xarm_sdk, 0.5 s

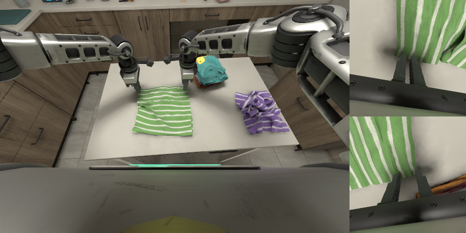R 525 -52 883, 0 0 -100, 100 5 0, 32. L 501 182 883, 0 0 -100, -100 -6 0, 9. Base. Head 0 62. Camera 104 0 1333, 47 0 -88, 0 -100 0
right.set_servo_cartesian([525.3, -52.1, 883.4, 179.8, 0.0, 93.1])
right.set_gripper_position(246)
left.set_servo_cartesian([500.7, 181.7, 882.7, 179.9, -0.1, -86.8])
left.set_gripper_position(71)
base.move(0.0, 0.0, 0.0)
head.move(-0.1, 62.0)

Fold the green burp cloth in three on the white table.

right.set_servo_cartesian([522.3, -52.1, 888.4, 179.8, 0.0, 93.1])
left.set_servo_cartesian([498.3, 181.7, 887.9, 179.8, -0.1, -86.9])
left.set_gripper_position(247)
base.move(0.1, 0.0, 0.0)
